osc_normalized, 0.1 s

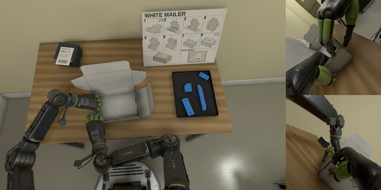R 412 93 69, 61 8 -79, 76 26 60, 28, tips 15 31 123, 20 81 125, 4 66 124, -12 64 121, -28 66 109. L 497 111 23, 15 -1 -99, 7 100 0, 16, tips 15 -32 124, 21 -62 126, 4 -62 125, -12 -63 121, -27 -65 109. Base. Camera 207 -127 938, 35 -3 -93, -7 -100 0

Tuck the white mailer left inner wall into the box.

[0.000, 0.000, 0.000, 0.000, 0.000, 0.000, 0.73, 0.000, 0.000, 0.000, 0.000, 0.000, 0.000, 0.000, 0.000, 0.000, 0.000, 0.000, 0.000, 0.000, 0.000, 0.000, 0.000, 0.000, 0.000, 0.000, 0.000, 0.000, 0.67, 0.000, 0.000, 0.000, 0.000, 0.000, 0.000, 0.000, 0.000, 0.000, 0.000, 0.000, 0.000, 0.000, 0.000, 0.000, 0.000, 0.000, 0.000]
